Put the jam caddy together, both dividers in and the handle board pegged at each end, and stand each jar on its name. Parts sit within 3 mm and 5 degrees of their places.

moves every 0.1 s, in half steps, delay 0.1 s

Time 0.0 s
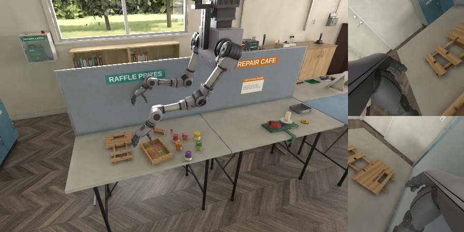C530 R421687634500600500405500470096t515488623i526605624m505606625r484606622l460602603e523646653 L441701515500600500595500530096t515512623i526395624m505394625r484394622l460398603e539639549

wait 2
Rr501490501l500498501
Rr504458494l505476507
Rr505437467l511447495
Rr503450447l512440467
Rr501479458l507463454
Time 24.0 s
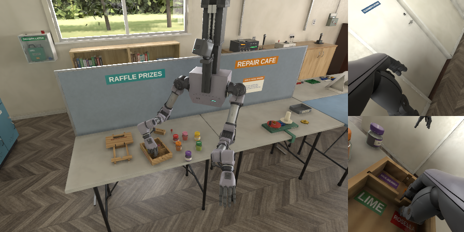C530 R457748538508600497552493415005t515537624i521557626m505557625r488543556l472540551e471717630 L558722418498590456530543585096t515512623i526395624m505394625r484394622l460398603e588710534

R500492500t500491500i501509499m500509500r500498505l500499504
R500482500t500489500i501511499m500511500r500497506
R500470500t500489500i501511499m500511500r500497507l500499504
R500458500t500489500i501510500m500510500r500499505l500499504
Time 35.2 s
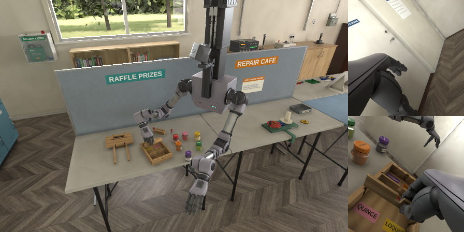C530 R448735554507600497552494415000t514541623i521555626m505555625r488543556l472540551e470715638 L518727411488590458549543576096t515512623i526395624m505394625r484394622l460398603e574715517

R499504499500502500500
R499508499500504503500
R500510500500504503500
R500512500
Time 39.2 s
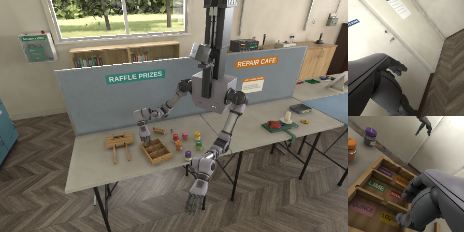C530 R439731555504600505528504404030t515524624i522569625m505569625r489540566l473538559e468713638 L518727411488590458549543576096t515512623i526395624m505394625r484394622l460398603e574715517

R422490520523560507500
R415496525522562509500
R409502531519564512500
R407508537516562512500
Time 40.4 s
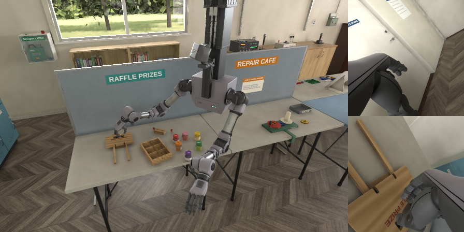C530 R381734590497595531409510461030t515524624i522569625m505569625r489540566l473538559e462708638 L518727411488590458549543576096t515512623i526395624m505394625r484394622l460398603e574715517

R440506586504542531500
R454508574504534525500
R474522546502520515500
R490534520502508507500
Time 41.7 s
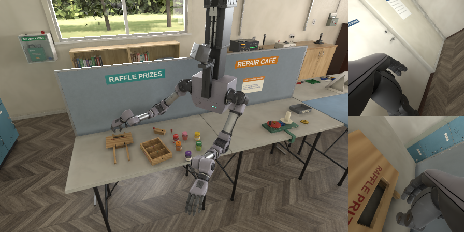C530 R370740606488593536401493486021t515530623i522566625m505566624r489540565l473538559e463708643 L518727411488590458549543576096t515512623i526395624m505394625r484394622l460398603e574715517

Rt500495501i500502500m500502501r500500501l500500501
Ri500502501
hold
hold
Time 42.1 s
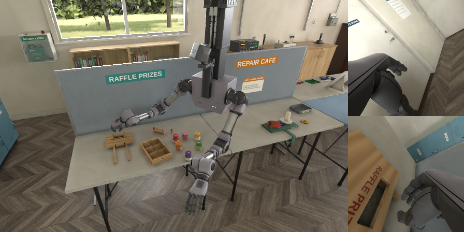C530 R370740606488593536401493486026t515527624i522568625m505567625r489540566l473538560e463708643 L518727411488590458549543576096t515512623i526395624m505394625r484394622l460398603e574715517

R500516500
R503532500
R504534496
R505530488
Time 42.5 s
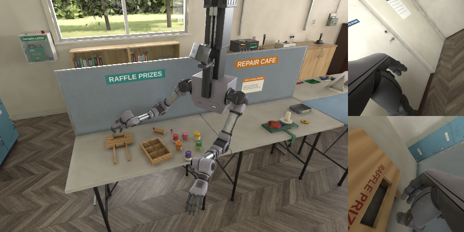C530 R370744606488593536401493486027t515526624i522568626m505567625r489540566l473538560e465710641 L518727411488590458549543576096t515512623i526395624m505394625r484394622l460398603e574715517

R506516478
R509506470
R513502465t501500501
R514502467
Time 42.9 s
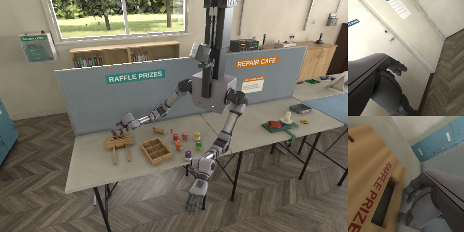C530 R372747601488593536401493486027t514526624i522568626m505568625r489540566l473538560e467713635 L518727411488590458549543576096t515512623i526395624m505394625r484394622l460398603e574715517

R511500470
R509500473
R505500483
Rt501499500
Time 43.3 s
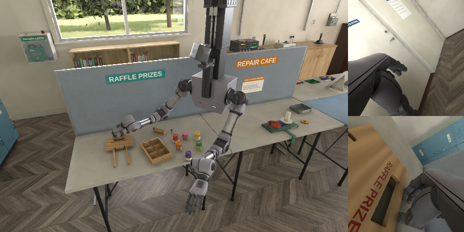C530 R374747595488593536401493486027t515526625i522568626m505567625r489540566l473538560e468715630 L518727411488590458549543576096t515512623i526395624m505394625r484394622l460398603e574715517

hold
hold
R499482501
R499464504501498499500
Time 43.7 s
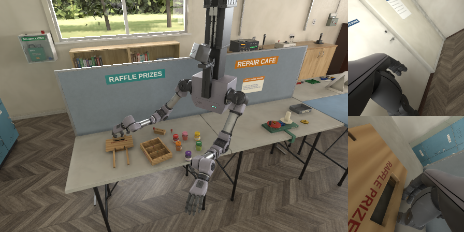C530 R374747595488593536401493486028t515525625i522568626m505568625r489540566l473538560e468714630 L518727411488590458549543576096t515512623i526395624m505394625r484394622l460398603e574715517

R497460503505490488500
R497470500510478474500
R497480494513468465500t499501500
R497490492512462460500
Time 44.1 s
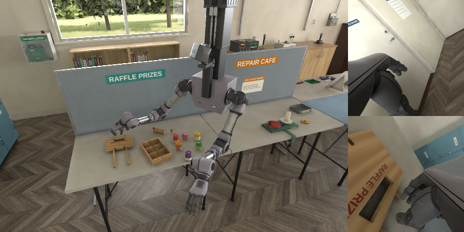C530 R374739595496592540404507474028t516525625i522568626m505568625r489540566l473538560e462710630 L518727411488590458549543576096t515512623i526395624m505394625r484394622l460398603e574715517

R498494493509456457500
R500494492505452459500
R501494493501448463500
R500494494496448466500
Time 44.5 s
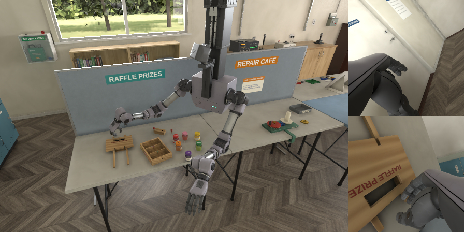C530 R374738593509588546425537445027t515526625i522568626m505568625r489540566l473538560e454702625 L518727411488590458549543576096t515512623i526395624m505394625r484394622l460398603e574715517

R501494496490448469500
R501492496485446472500
R503494497481446477500
R503494497477446481500
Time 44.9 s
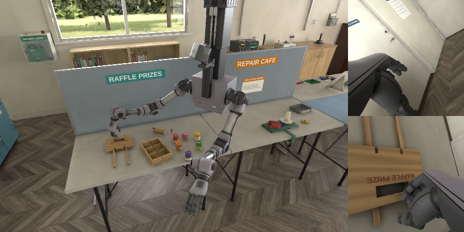C530 R375737592511590543462543418027t515526625i522568626m505568625r489540566l473538560e448694625 L518727411488590458549543576096t515512623i526395624m505394625r484394622l460398603e574715517

R503492497471446487500
R503492500467448492500
R504494501464450494500
R503496500462454497500
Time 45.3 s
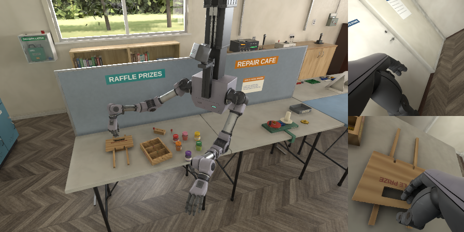C530 R375735591505597525503525403027t515526625i522568626m505568625r489540566l473538560e444689629 L518727411488590458549543576096t515512623i526395624m505394625r484394622l460398603e574715517

R503498500465460500500
R503502500470468503500
R501518501482480502500
R500530500
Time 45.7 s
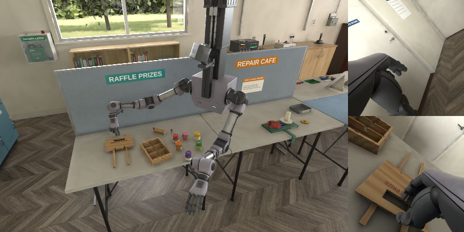C530 R375736590500600502530501405027t515526625i522568626m505568625r489540566l473538560e443685630 L518727411488590458549543576096t515512623i526395624m505394625r484394622l460398603e574715517

R501524499
R501508499500500500500
hold
hold
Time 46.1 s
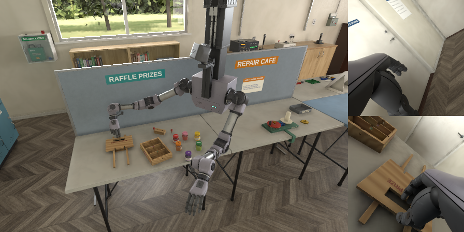C530 R376740590500600500532500405027t515526625i522568626m505568625r489540566l473538560e443686629 L518727411488590458549543576096t515512623i526395624m505394625r484394622l460398603e574715517

R499518499500504500500
R499536499500508500500
R501538499
R500530500
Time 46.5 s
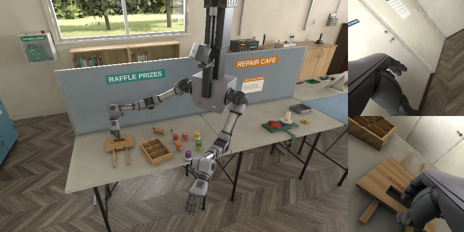C530 R376744590500600500528500404027t515526625i522568626m505568625r489540566l473538560e443687627 L518727411488590458549543576096t515512623i526395624m505394625r484394622l460398603e574715517

R499518499
hold
hold
Rm500502501
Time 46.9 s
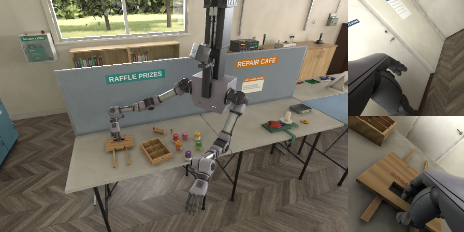C530 R375747590500600500528500404026t515526625i522568626m505567625r489540566l473538560e443686626 L518727411488590458549543576096t515512623i526395624m505394625r484394622l460398603e574715517

Rt500503500i500497500m500500501
Rt500506500i499494500m500496501
Rt500506500i499494500m500495500
Rt500506500i499493500m500494500
Rt500502499i500498499m500498499
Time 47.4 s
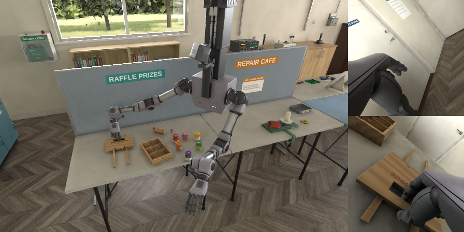C530 R376748590500600500528500404018t515531625i522563626m505563626r489540566l473538560e443687626 L518727411488590458549543576096t515512623i526395624m505394625r484394622l460398603e574715517

R500500503t502514495i499493497m500494497r500500499l500500499
Rt503527489i499487495m500488494r500500497l500500497
Rt504534484i499482493m500484492
R499496499t504533485r500500497l500500497
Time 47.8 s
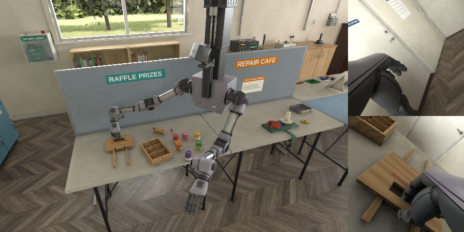C530 R376748590500600500528500404015t515533624i522562625m505562625r489540564l473538558e443687626 L518727411488590458549542576096t515512623i526395624m505394625r484394622l460398603e574715517

R499486499t504532486r500500497l500500498
R500476500l500500498
R500468500r500500497l500500498
R500462500
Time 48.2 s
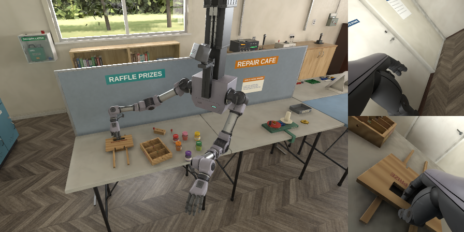C530 R376744590500600500528500404014t514534624i522562625m505563625r489540561l473538555e443687629 L518727411488590458549543576096t515512623i526395624m505394625r484394622l460398603e574715517

R499464499t505531486r500501497l500501498
R499472501
R500484500
Rt506531486r500501498l500501498
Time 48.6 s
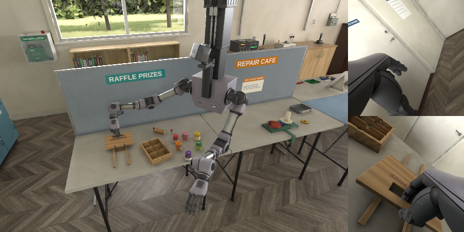C530 R376738590500600501528501404014t514534624i522562625m505563625r488541557l473539553e443686631 L518727411488590458549543576096t515512623i526395624m505394625r484394622l460398603e574715517

hold
R499498499
hold
R499496499499500501500
